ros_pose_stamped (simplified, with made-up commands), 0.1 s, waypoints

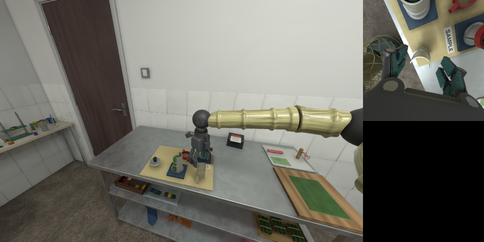R 655 -45 150, 0 -1 -100, 69 -72 0, 79. Base. Camera 142 7 593, 91 8 -40, 8 -100 0
pose: {position: {x: 0.6554, y: -0.0450, z: 0.1501}, orientation: {x: 0.928, y: 0.374, z: -0.002, w: 0.002}}
gripper: {position: 0.0788}
base: {forward: 0.0000, left: 0.0000, turn_left: 0.000}

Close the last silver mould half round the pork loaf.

pose: {position: {x: 0.6566, y: -0.0445, z: 0.1195}, orientation: {x: 0.927, y: 0.374, z: -0.002, w: 0.002}}
base: {forward: 0.0003, left: 0.0000, turn_left: 0.000}
